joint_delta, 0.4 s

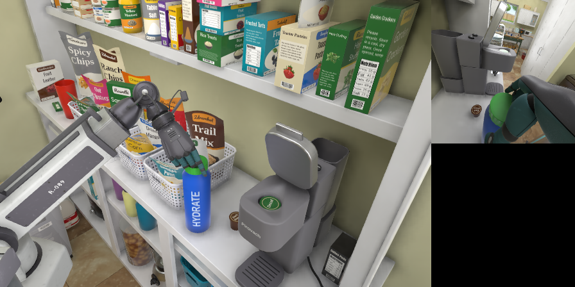R joints 57 121 39 -41 -100 92, 225 -510 245, 17 -38 -91, -92 -40 0, 57, tips 15 -4 122, 16 101 119, 6 36 83, -8 30 73, -18 31 65. Torso joints 664. Camera -453 -564 753, 84 0 -55, 1 -100 1

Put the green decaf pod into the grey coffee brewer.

R499513505498490492499t500500500i500498500m501500503r499502505l500501502
